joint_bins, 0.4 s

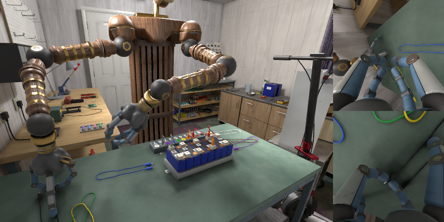R joints 74 84 -121 87 85 -59 100, 592 -602 9, 0 0 -100, 12 -99 0, 6, tips 0 -13 162, 131 0 168, 0 13 161, -131 0 168. L joints 3 77 -97 80 107 -43 4, 584 -363 199, -20 -68 -71, -54 68 -50, 30, tips 0 25 179, 25 0 179, 0 -25 179, -25 0 179. Torso joints 441. Base. Camera 1236 -364 529, -89 32 -33, 34 94 1

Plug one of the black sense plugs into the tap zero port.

148 139 145 149 155 125 74 0 128 128 128 120 128 132 128 128 128 135 128 132 128 128 128 128 128 128 128 39 128 128 128 128 128 128 128 128 128 128 128 128 127 128 128 128
